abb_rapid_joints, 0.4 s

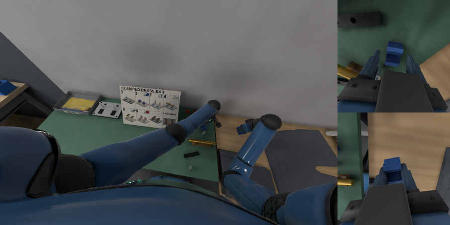R joints 29 13 112 9 -110 -39, 498 -409 964, 29 0 -96, 24 -97 7, 35. L joints -41 51 35 0 -86 69, 549 -187 884, 0 0 -100, 48 -88 0, 62. Torso joints 705. Base. Head 9 54. Camera 103 10 1621, 57 9 -81, 15 -99 0
T_ROB_R: MoveAbsJ [28.7,13.4,111.8,8.7,-109.9,-38.9], vmax, fine, tool0;
T_ROB_R: g_MoveTo 34.8;
T_ROB_L: MoveAbsJ [-40.7,50.6,35.3,-0.1,-86.0,69.4], vmax, fine, tool0;
T_ROB_L: g_MoveTo 61.6;
Set_torso [705.3];
Set_base [0.0,0.0,0.0];
Set_head [8.6,54.4];

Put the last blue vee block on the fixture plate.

T_ROB_R: MoveAbsJ [28.8,13.4,112.0,8.8,-110.0,-38.9], vmax, fine, tool0;
T_ROB_R: g_MoveTo 24.8;
T_ROB_L: MoveAbsJ [-40.5,52.0,29.2,-0.1,-81.3,69.7], vmax, fine, tool0;
Set_base [0.0,-0.1,0.0];
